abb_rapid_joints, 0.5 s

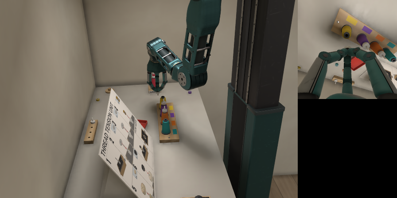R joints 72 5 102 -19 -72 -150, 171 -377 141, 1 1 -100, 19 98 1, 0, tips 0 -7 152, 7 4 152, -7 4 152. Torso joints 835. Base. Camera 426 949 822, -14 -87 -48, -98 19 -6
MoveAbsJ [71.8,5.0,101.5,-18.8,-71.6,-150.1], vmax, fine, tool0;
g_MoveTo 0.0;
Set_thumb [0.0,-7.0,152.0];
Set_index [6.9,4.0,152.0];
Set_middle [-7.3,4.2,152.2];
Set_torso [834.5];
Set_base [0.0,0.0,0.0];

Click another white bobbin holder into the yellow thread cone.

MoveAbsJ [76.1,5.7,100.7,-18.9,-70.9,-151.3], vmax, fine, tool0;
g_MoveTo 5.1;
Set_thumb [0.0,7.2,143.8];
Set_index [-11.4,-6.6,138.9];
Set_middle [11.0,-6.4,139.7];
